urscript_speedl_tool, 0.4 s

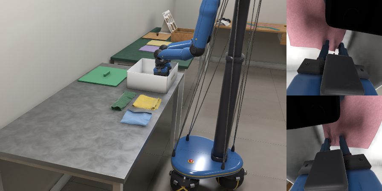R 201 785 2242, 11 98 -14, -95 14 27, 34. L 169 786 2142, 16 99 5, 94 -14 -31, 34. Base. Camera 1612, 2 38 92, 100 -4 0

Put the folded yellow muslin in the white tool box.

speedl(in_tool([0.006, -0.007, -0.053, -0.06, -0.01, 0.03]), a=5) # right
rq_move(164) # right
speedl(in_tool([0.005, 0.007, -0.057, 0.05, 0.01, -0.02]), a=5) # left
rq_move(163) # left
set_base([0.000, 0.000, 0.000])
